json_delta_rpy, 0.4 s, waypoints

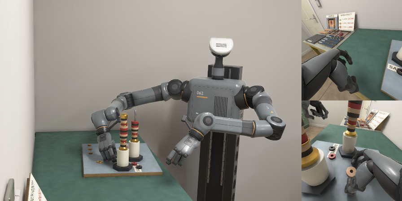R 590 -318 23, -20 38 -90, 94 34 -7, 25, tips 17 17 108, 27 75 109, 6 44 75, -13 40 67. L 670 -1 90, -8 -42 -90, -100 5 7, 23, tips 17 -19 108, 26 -73 109, 6 -44 75, -13 -40 66. Camera 2174 550 648, -90 -40 -18, -41 91 4

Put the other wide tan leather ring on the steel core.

{"right": {"position": {"x": 0.1, "y": 0.3, "z": -7.5}, "grip": 0.18, "thumb": {"thumb_x": 0.2, "thumb_y": 4.2, "thumb_z": 0.0}, "index": {"index_x": -0.3, "index_y": -8.0, "index_z": 0.0}, "middle": {"middle_x": 0.0, "middle_y": -0.2, "middle_z": -0.7}, "ring": {"ring_x": 0.0, "ring_y": 0.0, "ring_z": 0.1}}, "left": {"position": {"x": 0.1, "y": 0.0, "z": 0.0}, "thumb": {"thumb_x": -0.1, "thumb_y": -0.1, "thumb_z": -0.1}, "index": {"index_x": -0.3, "index_y": 0.6, "index_z": -0.1}, "middle": {"middle_x": 0.0, "middle_y": -0.2, "middle_z": -0.8}, "ring": {"ring_x": -0.2, "ring_y": -0.2, "ring_z": -0.7}}}
